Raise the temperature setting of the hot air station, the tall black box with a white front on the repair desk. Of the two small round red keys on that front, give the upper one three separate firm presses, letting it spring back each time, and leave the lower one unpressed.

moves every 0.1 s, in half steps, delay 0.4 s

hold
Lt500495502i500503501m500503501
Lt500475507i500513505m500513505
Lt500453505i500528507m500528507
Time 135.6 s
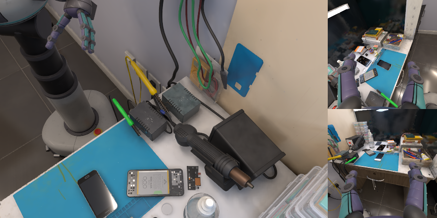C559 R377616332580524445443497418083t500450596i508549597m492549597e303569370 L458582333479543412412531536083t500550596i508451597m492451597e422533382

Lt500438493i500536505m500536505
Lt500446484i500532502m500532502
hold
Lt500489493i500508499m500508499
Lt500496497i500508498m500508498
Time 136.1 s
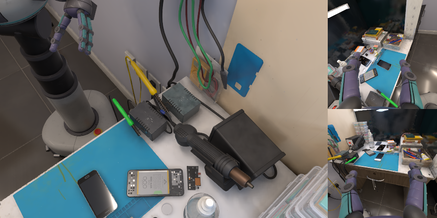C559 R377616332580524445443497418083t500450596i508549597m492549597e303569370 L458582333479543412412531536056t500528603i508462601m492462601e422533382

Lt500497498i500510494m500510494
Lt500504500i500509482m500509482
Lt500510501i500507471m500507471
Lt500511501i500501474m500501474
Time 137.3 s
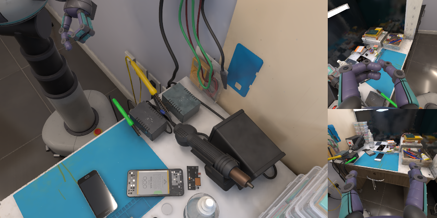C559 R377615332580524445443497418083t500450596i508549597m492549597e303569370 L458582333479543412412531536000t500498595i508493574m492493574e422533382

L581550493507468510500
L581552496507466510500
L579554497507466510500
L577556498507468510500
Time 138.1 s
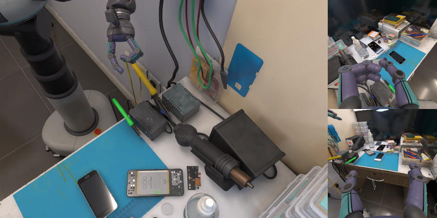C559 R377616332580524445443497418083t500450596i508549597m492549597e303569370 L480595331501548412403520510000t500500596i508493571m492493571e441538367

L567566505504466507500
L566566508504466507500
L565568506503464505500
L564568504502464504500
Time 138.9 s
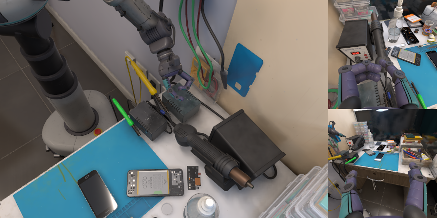C559 R377616332580524445443497418083t500450596i508549597m492549597e303569370 L513624333536556426408508461000t500500596i508493571m492493571e466556357

L517518498500490500500
L510510497
L505506497500498500500
L502504499498498501500
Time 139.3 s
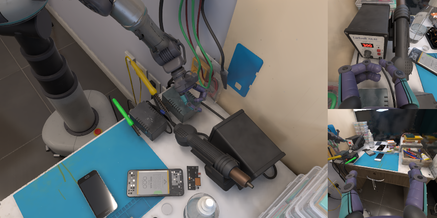C559 R377616332580524445443497418083t500450596i508549597m492549597e303569370 L526638333552557437420506440000t500500596i508493571m492493571e473567355

hold
L501500502
hold
hold
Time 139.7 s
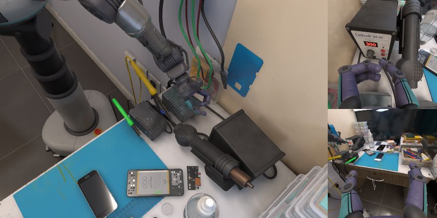C559 R377616332580524445443497418083t500450596i508549597m492549597e303569370 L529641332555557439423506436000t500500596i508493571m492493571e475570355

L501502497
L508516489
L517530480
L522536476
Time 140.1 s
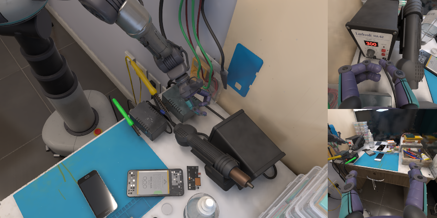C559 R377616332580524445443497418083t500450596i508549597m492549597e303569370 L529642333555557439424505435000t500500596i508493571m492493571e475571355

L520536477
L517522480
L514508482
L510502484
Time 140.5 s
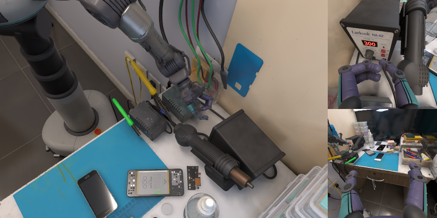C559 R377616332580524445443497418083t500450596i508549597m492549597e303569370 L530644331555557439424505435000t500500596i508493571m492493571e476574355

L507500488
hold
Lt500502501
hold
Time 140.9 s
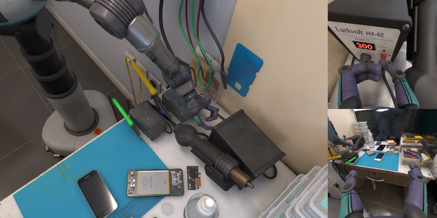C559 R377616332580524445443497418083t500450596i508549597m492549597e303569370 L535650326555557439424505435000t500500596i508493571m492493571e479581356

Lt500503501
L501498497
L495498507t500504502
L490498516e492496493
L495500509e492500493
L502500495t500499500e496502497
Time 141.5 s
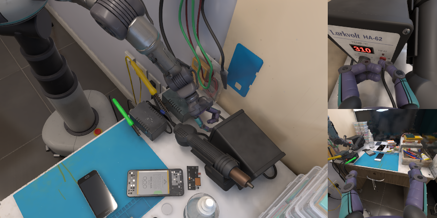C559 R377616332580524445443497418083t500450596i508549597m492549597e303569370 L536650324555557440424505435000t500498595i508493571m492493571e479581356

L506500490e500504500
L508500489e504504503
hold
hold
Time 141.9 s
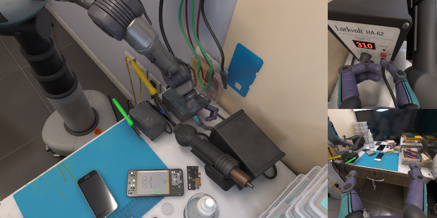C559 R377616332580524445443497418083t500450596i508549597m492549597e303569370 L534650326555557439424505436000t500502597i508493571m492493571e478581355

L496500506
L489500514
L495500509
L503498496
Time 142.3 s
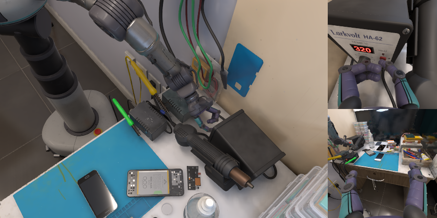C559 R377615332580524445443497418083t500450596i508549597m492549597e303569369 L535650325555557439424505435000t500499596i508493571m492493571e478582355

L508498489
L508500489
L505500493
hold
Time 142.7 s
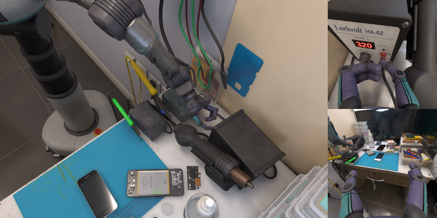C559 R377616332580524445443497418083t500450596i508549597m492549597e303569369 L534650326555557439424505435000t500500596i508493571m492493571e478581355

hold
L495498507
L485494519t500502501
L469476528
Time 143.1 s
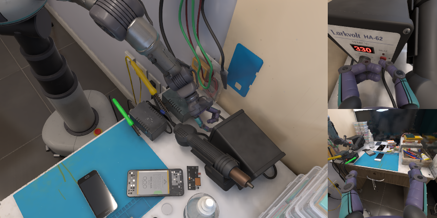C559 R377616332580524445443497418083t500450596i508549597m492549597e303569369 L536650325555557440424505435000t500499596i508493571m492493571e479582355

L456454533
L447436533
L448428530t500499500e454428496
L457438521
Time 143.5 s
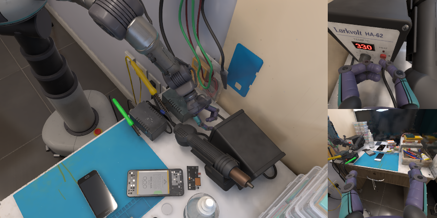C559 R377616332580524445443497418083t500450596i508549597m492549597e303569369 L535650326555557439424505435000t500499596i508493571m492493571e478580355

L470456512
L486478507
hold
hold
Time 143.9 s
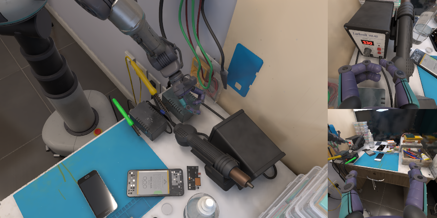C559 R377616332580524445443497418083t500450596i508549597m492549597e303569369 L523637333555557439424505435000t500501597i508493571m492493571e471566354

hold
Lt500503501i500499503m500499503
Lt500515504i500493514m500493514
L500498500t500533504i500478524m500478524
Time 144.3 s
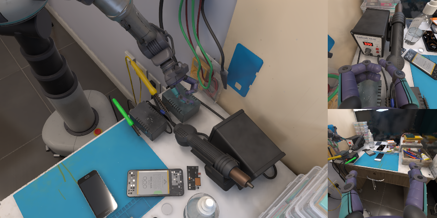C559 R377616332580524445443497418083t500450596i508549597m492549597e303569370 L519631335555557439424505435000t500500596i508493571m492493571e467560355

Lt500541500i500467522m500467522
Lt500536496i500465511m500465511
L500500500t500522495
hold
hold
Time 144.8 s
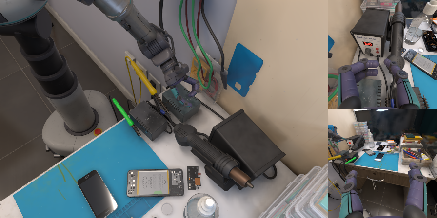C559 R377616332580524445443497418083t500450596i508549597m492549597e303569370 L519631335555557439424505435007t500508599i508490581m492490581e467560355

hold
hold
hold
hold
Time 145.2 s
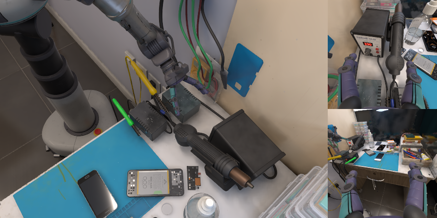C559 R377616332580524445443497418083t500450596i508549597m492549597e303569370 L519631335555557439424505436083t500549597i508452597m492452597e467560355

hold
hold
hold
hold
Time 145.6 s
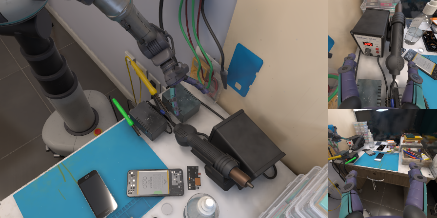C559 R377616332580524445443497418083t500450596i508549597m492549597e303569370 L519631335555557439424505435083t500550596i508451597m492451597e467560355

hold
hold
hold
hold
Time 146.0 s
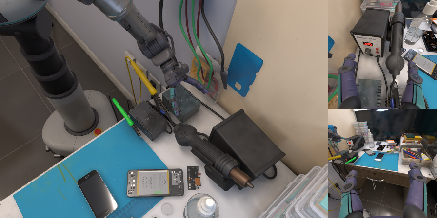C559 R377616332580524445443497418083t500450596i508549597m492549597e303569370 L519631335555557439424505435083t500550596i508451597m492451597e467560355

done
